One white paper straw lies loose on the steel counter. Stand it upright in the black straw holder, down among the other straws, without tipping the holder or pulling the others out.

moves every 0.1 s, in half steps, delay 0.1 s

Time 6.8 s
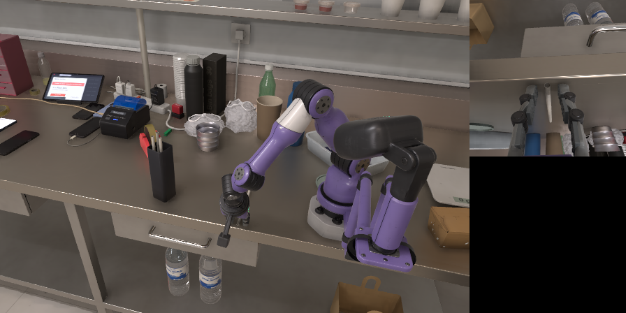C532 R507653417511588546403500524018

hold
R500498500
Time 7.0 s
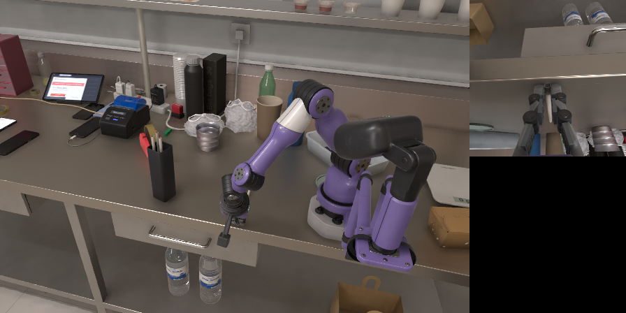C532 R507653417511588546403500523007

R500490500496504501497
R499476502491508501505
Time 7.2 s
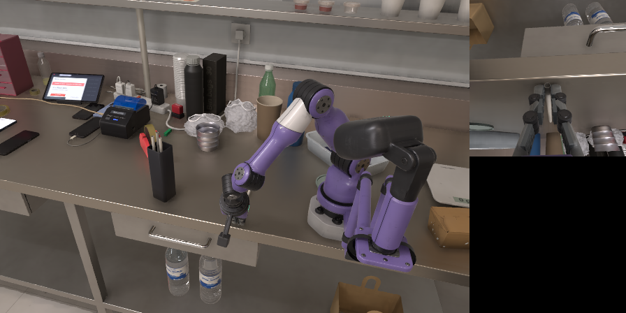C532 R507653417511588545403500524007

R499456504486514503500
R499440504480518508500
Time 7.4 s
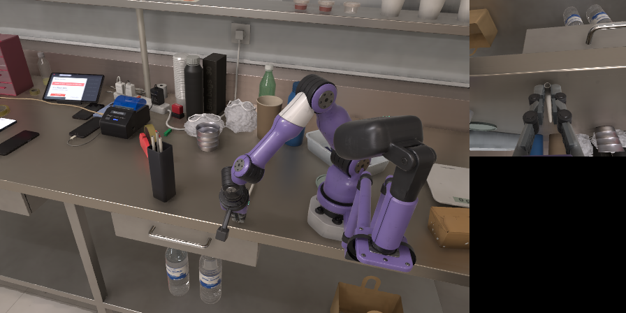C532 R507649417512591541404500528007

R498430506478522509500
R495428507478522509500
